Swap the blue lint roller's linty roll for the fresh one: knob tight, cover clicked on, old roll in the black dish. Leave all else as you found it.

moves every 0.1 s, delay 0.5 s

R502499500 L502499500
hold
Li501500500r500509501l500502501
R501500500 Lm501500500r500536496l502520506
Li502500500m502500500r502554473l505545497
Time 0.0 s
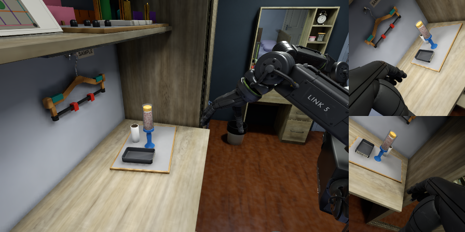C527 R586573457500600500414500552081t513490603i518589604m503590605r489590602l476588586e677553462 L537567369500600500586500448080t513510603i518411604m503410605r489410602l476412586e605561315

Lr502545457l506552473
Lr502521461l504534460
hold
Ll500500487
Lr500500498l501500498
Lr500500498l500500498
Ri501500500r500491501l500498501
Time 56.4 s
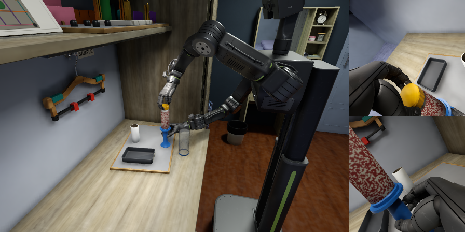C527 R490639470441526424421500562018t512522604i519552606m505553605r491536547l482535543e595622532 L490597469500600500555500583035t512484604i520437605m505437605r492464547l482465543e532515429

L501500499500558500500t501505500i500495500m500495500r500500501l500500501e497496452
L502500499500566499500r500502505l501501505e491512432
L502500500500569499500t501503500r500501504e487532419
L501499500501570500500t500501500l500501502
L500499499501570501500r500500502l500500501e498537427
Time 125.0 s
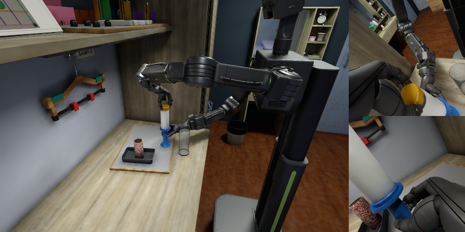C527 R490639470440526424421500562018t513522605i519552606m505553605r491536547l482535543e595622532 L490597469500600500426500432033t517483604i520436605m504437605r492466553l482467548e523538404

Lt497491498i500505499m500504499r500500499
L501500500500499500500t501500500i500499500m499500500r500500501l500500501
Lt500501500m500499500
L501499500t500502500i500498500m500498500
L502492499500498500500t499502500i500498500m500498500
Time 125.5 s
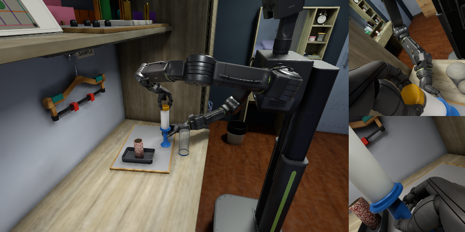C527 R490639470440526424422500562018t513521605i519552606m505552605r491536547l482535543e595622532 L490597469500600500423500436033t517483604i519437606m504438605r492466551l482467545e523538407

L504482499500496500500t499504500i500496500m500496500
L510481498500492500500t497509500i500491500m500491500r500500502l500500501
Rt498529488i499485494m500489496 L518487496500489500500t496514500i500487500m501486500l500500502
L527503492500485500500t496516500i500486500m501485500r500500503l500500502e508497463
L535518488500481500500t497511500l500500502e510507453
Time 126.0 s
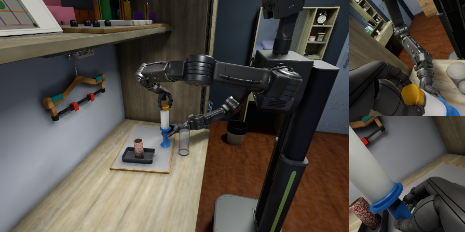C527 R490639470440526424421500562018t513521605i519552606m505552605r491536547l482535543e595622532 L490597469500600500424500436037t518485605i520435606m504436605r492466551l482467546e523538407

L538529484500478500500m501495500e513512449
L539536481500476500500r500500501l500500501e515514450
L537541478501475500500l500500501e517518452
L534544477501476500500
L528543480501478499500
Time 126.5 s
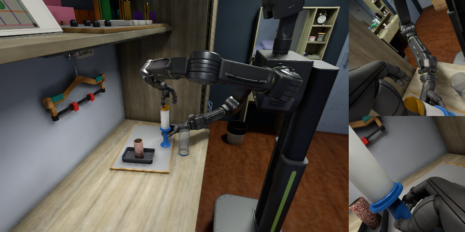C527 R490639470440526424421500562018t513522605i520552606m506553605r491536547l482535543e595622532 L496594467500600500434500425069t514501605i520419606m505420605r492466554l482467548e525534399

L521540486500482499500
L513530492500488500500
L507517497500493500500
hold
hold
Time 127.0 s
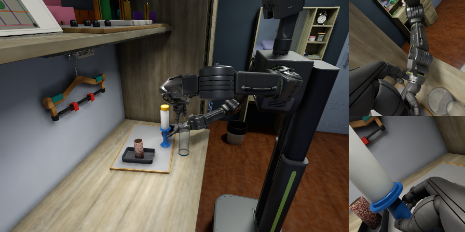C527 R490639470441526424421500562018t513522604i520552606m506553605r491536547l482535543e595622532 L511610459499600500463500407075t513505605i520417606m505417605r492466555l482467549e531539378

hold
L501507500m500501500
L501514500t500496500i500504500m500505500
L501521500
L501524500t500496500m500505500
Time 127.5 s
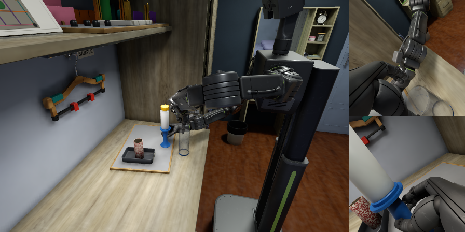C527 R490639470441526424421500562018t513522604i521552606m506553605r491536547l482535543e595622532 L515619456500600500477500403075t513504605i520417606m505417605r492466555l482467550e534543373

L501521501t500497500i500503500m500505500
L501516501t500496500i500504500m500505500
L501509500m500505500
L501504500t500497500i500503500m500505500
Rt499528489m499487494 Lt500497500i500503500m500505500
L501500501t500497500i500503500m500505500
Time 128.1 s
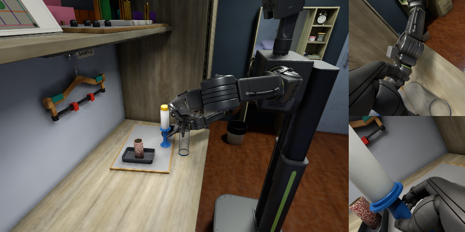C527 R490639470441526424421500562018t512522604i521552606m506553605r491536547l482535543e595622532 L515625455500600500477500403066t513501605i520421606m505422605r492466555l482467550e533546374

Lt500497500i500503500m500505500
Lt500501500i500504500m500501500
hold
Li500504500
Lt499501500i500504500
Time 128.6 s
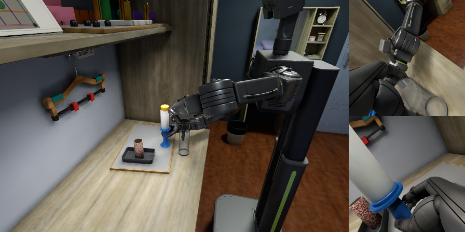C527 R490639470441526424421500562018t513522604i521552606m506553605r491536547l482535543e595622532 L515629455500600500477500403056t513496605i520426606m505429606r492466555l482467550e532549375

Li500504500
Li500500499
L501497500t501486499i500505499m500507498r500500499
L500487500500498500500t502473497i499510498m500513496r500500498l501500498
L499474501500496500500t503465494i499516498m500516496r500500497
L495458501500492500500t502468494
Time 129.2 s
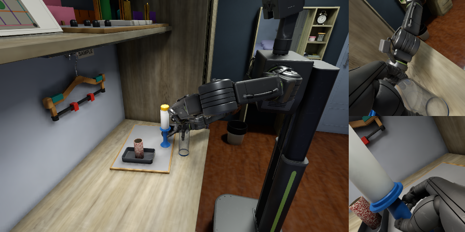C527 R490639470441526424421500562018t513522604i521552606m506553605r491536547l482535543e595622532 L515630455500600500477500403053t513497605i520432606m505431606r492466555l482467550e532549375

L490445500500488500500t502466493i498519497m500518495r500500498l501500498
L487437499500485500500i498519496r500500498
L485434499500484500500r500500498l500500498
L484433500500483500500
L483433500500483500500r500500498l500500498
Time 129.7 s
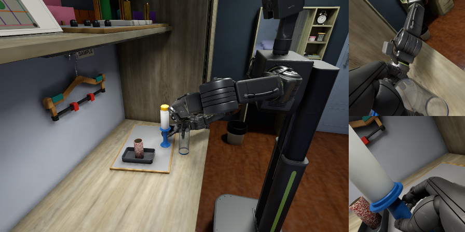C527 R490639470441526424421500562018t513522604i521552606m506553605r491536547l482535543e595622532 L514626455500600500478500402048t513494605i520433605m505433605r492466553l482467548e533547374

L483433501500483500500e511471498
L483433502500483500500e510470502
L482433504499482500500t503466492r500499498l500499499e508468507
L480435508499482500500e506469511
L479442513500482500500e502470518
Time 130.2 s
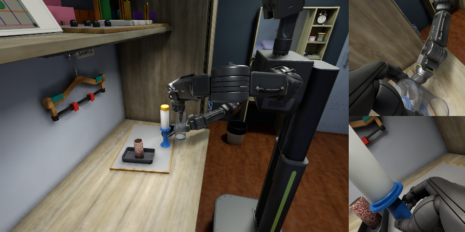C527 R490639470441526424421500562018t513522604i521552606m506553605r491536547l482535543e595622532 L509602455500600500498500400047t513494605i521434605m506434605r492467551l482467546e538536369

L479453519500483500500
L479470526500485500500t504466493r499499499l500499499
Rt500528489i497484493 L481486530500487501500
L485501528500489501500
L489510522500491501500
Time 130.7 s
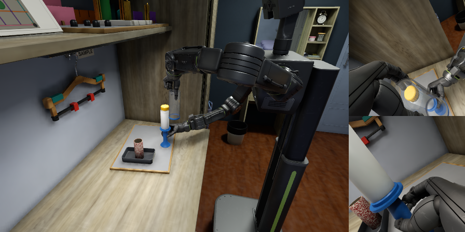C527 R490639470441526424421500562018t513522604i521552606m506553605r491536547l482535543e595622532 L501574456500600500524500403047t513494605i521434605m506434605r492466548l482466544e542523370

L494510513500494501500
hold
hold
hold
L501500501
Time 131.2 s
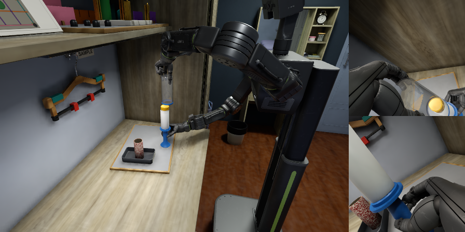C527 R490639470441526424421500562018t513522604i521552606m506553605r491536547l482535543e595622532 L492562465500600500544500410047t514494605i521434605m506434605r491465547l482465543e540515381

hold
L500505501
L499513502e496503504
L499526502e494506505
L499540502
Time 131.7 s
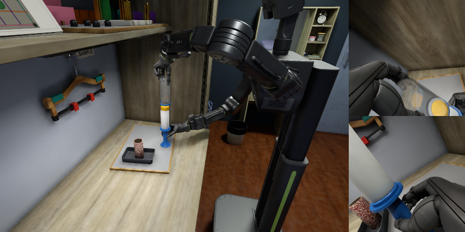C527 R490639470441526424421500562018t513522604i521552606m506553605r491536547l482535543e595622532 L490565468500600500548500412047t514494605i521434605m506434605r491465547l482465543e538514384

L500552501e487522502
L501559501t501466492r500499500e485528501
L502558501e484533500
L502552500
L502541500
L502530500e493519501
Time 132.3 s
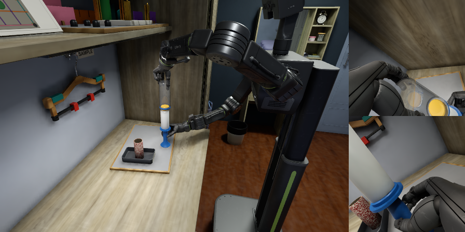C527 R490639470441526424421500562018t513522604i521552605m506553605r491536547l482535543e595622532 L489572469500600500548500412047t514494605i521434605m506434605r491465547l482465543e537515385

L502521501e494518500
L501515501
L501512500
L501511500
L501512500
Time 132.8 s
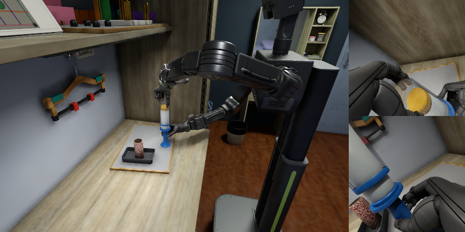C527 R490639470441526424421500562018t513522604i521552605m506553605r491536547l482535543e595622532 L489595469500600500548500412047t514494604i521434605m506434605r491464547l482465543e531527385

hold
L500509499
L500505499500500499500
L500501499
L500498499
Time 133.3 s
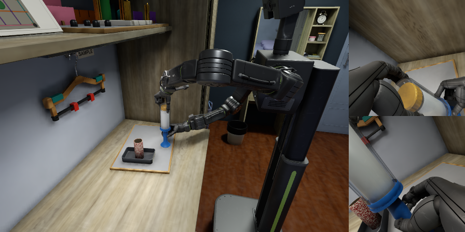C527 R490639470440526424421500562018t513522604i521552606m506553605r491536547l482535543e595622532 L489600469499600500548500412047t513494604i521434605m506435605r491464547l482465543e530531385

L501497499
hold
hold
hold
hold
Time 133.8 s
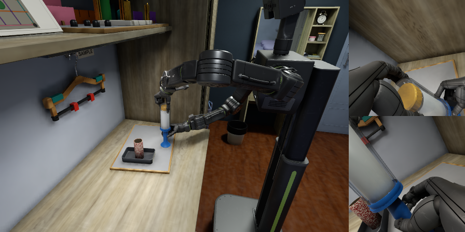C527 R490639470440526424421500562018t513522604i521552605m506553605r491536547l482535543e595622532 L489600470500600500548500412047t513495604i521434605m506435605r491464547l482465543e530532385

R501500501t500521493i498488496m499490496 L501499500t502468494i498515497m499515496
R501499501t500507499i499496499m499496499 L501500500t501473497i498513498m499513497
Rt500499500i500501500m500501500 Lt501477498i498511499m500511498
Rt500499500i500501500 Lt500480499i499510499m500510498
Rt500499500i500502500m500502500 Lt500482499i499509499m500509498
R502499501t500499500i500502500m500502500 L501499500t500483499
R507497507t499496500i500507500m500506500r500499501l500500501 L500490500t500484499i499508499m500508498
R513494516t499491499i500511499m500511499 L497480500
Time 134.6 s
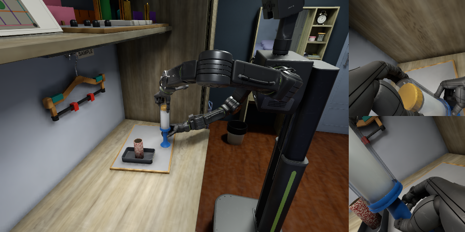C527 R490639470441526424421500562019t513521605i521552606m506553605r491536547l482535543e595622532 L489600469500600500548500412048t513495604i521434605m505434605r491464547l482465543e530531385

R521491526t499487500i499515500m500515500r500499505l500499503e515497531 L489475499t501485499
R527488533t500491500r500499504l501498505e520494538 L480477498i499507499
R527488533e521493537 L467485496t501486499m500507498
R523490527m499502500r500498503l500500503e519493530 L457493494
R514493517r500499503l500500501 L457503493
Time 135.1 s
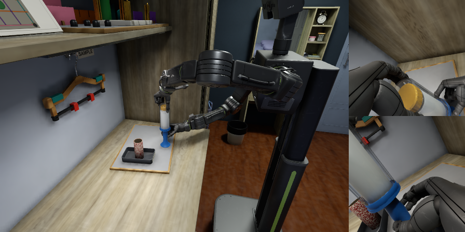C527 R491639471440526424421500562028t513517605i521558606m506558606r491535547l481535543e596622533 L489599469500600500548500412049t513495605i521434605m505434605r491464547l482465543e530531385

Rl500500501 L464512493
R503499503l501500501 L477520495
Rr500501501 L488523498
Rl500500501 L496518499
R502499500 L500510500
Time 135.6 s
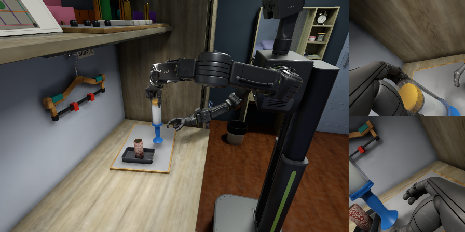C527 R500635483440526424421500562052t513507605i520571606m505571606r491533553l482533548e603620546 L477592467501600500548500412049t513495604i520434605m505434605r491464547l482465543e529532386

hold
hold
Rl501500500
hold
L501501500500499500500t500493500i499503499m500503499
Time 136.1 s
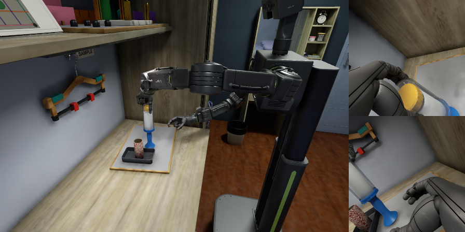C527 R501634484440526424421500562052t513506605i520571606m505571605r491534555l482533549e605620549 L469600466500600500548500412049t513495604i520434605m505434605r491464547l482465543e526540390

L501500500500498500500t500499500i500500501m500500501
Lt500501500i500499500m500499500
Lt500502500i500499500m500499500
Lt500502500i500498500m500498500
Lt500503500i500497500m500497500
L502494500t500507500i500489500m500489500r500500502l500501503
L502484500t500510500i500486500m500485500r500501503
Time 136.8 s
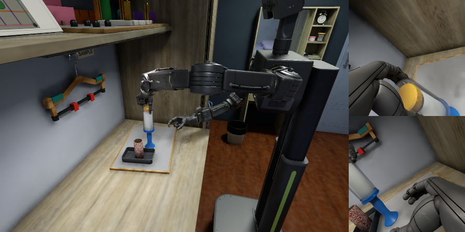C527 R501634484440526424421500562052t513506605i520571606m505571605r491534555l482533550e605620548 L469600466500600500549500413050t513496604i520433605m505434605r491464547l482465543e526540390

L503473500t500506500r500503504l500502505e503486500
L504465500t500501500r500501505
L510464498l500500502
L519468496r500499503l501500501
L526474494t500499500i499500500r500500502l501500501
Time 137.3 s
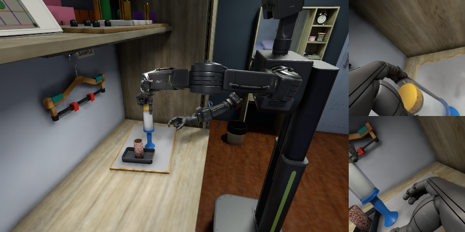C527 R501634484440526424421500562052t513506605i520571606m505571605r491534555l482533550e605620548 L469599466500600500550500413064t513502604i521425606m505426605r491464548l482466544e526540390

L530480493
L526486494l500500502
L517492496r500500501
Ll500500501
hold
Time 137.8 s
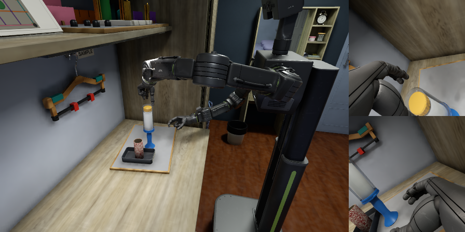C527 R501634484441526424421500562052t513506605i520571606m505571605r491534555l482533550e605620549 L472587465500600500550500413076t512505604i520417606m505416605r492466554l482467548e528533387

hold
hold
hold
hold
hold
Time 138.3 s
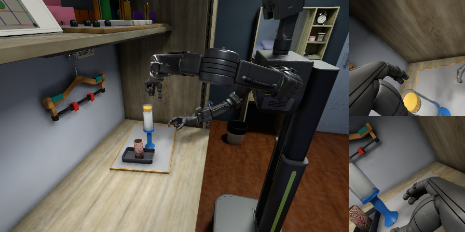C527 R501634484440526424421500562052t513506605i520571606m505571605r491534555l482533550e605620549 L480582463500600500550500413075t513505604i520417606m505416605r492466555l482467550e532529381

hold
hold
hold
hold
hold
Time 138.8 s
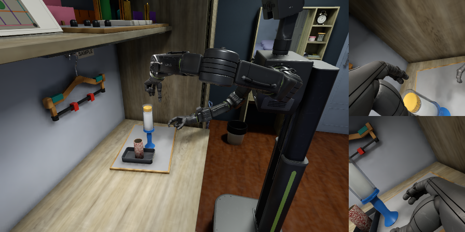C527 R501634484440526424421500562052t513506605i520571606m505571605r491534555l482533550e605620549 L480582463500600500550500413075t513505604i520417606m505416605r492466556l482467550e532529381

hold
hold
hold
hold
hold
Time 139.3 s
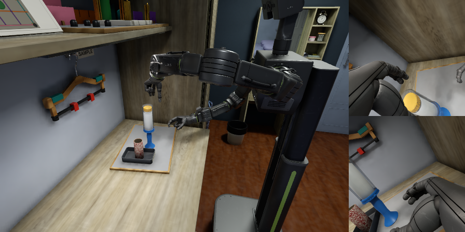C527 R501634484440526424421500562052t513506605i520571606m505571605r491534555l482533550e605620549 L480582463500600500550500413075t513505604i520417606m505416605r492466556l482467550e532529381

done
